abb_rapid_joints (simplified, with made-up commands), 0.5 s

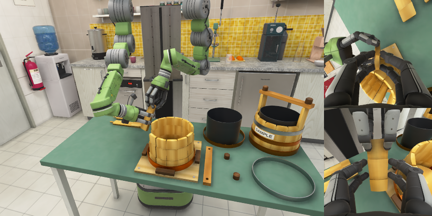R joints 1 2 57 11 105 -152 20, 371 -49 944, -62 61 -50, 70 71 0, 47, tips 18 -32 146, 18 31 147, -18 31 146, -18 -31 147. L joints -37 -26 13 129 151 104 140, 344 -22 992, 36 -35 -86, -61 61 -51, 7, tips 19 10 147, 18 -12 147, -18 -12 146, -18 11 146. Torso joints 844. Base. Camera 1169 96 1370, -90 -8 -43, -7 100 -4
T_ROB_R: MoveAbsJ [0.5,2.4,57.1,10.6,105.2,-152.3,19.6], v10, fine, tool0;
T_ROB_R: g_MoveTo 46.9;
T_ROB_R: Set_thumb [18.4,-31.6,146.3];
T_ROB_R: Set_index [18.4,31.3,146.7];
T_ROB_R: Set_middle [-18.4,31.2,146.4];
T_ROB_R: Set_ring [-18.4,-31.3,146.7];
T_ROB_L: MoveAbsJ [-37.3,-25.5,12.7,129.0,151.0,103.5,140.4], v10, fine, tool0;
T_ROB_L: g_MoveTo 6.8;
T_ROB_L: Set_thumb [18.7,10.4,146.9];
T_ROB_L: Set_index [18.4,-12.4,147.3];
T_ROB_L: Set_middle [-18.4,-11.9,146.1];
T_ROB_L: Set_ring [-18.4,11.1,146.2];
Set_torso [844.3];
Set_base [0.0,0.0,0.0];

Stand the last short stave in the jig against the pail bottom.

T_ROB_R: MoveAbsJ [3.5,3.2,59.5,11.3,109.2,-160.6,20.0], v80, fine, tool0;
T_ROB_R: g_MoveTo 48.4;
T_ROB_R: Set_thumb [18.4,-32.0,146.3];
T_ROB_R: Set_index [18.4,32.0,146.7];
T_ROB_R: Set_middle [-18.4,31.7,146.3];
T_ROB_R: Set_ring [-18.4,-32.0,146.7];
T_ROB_L: MoveAbsJ [-37.4,-25.6,12.6,129.0,151.1,103.4,140.6], v10, fine, tool0;
T_ROB_L: g_MoveTo 0.0;
T_ROB_L: Set_thumb [18.6,0.1,142.7];
T_ROB_L: Set_index [18.4,4.2,140.5];
T_ROB_L: Set_middle [-18.4,0.4,140.7];
T_ROB_L: Set_ring [-18.4,-0.6,141.2];
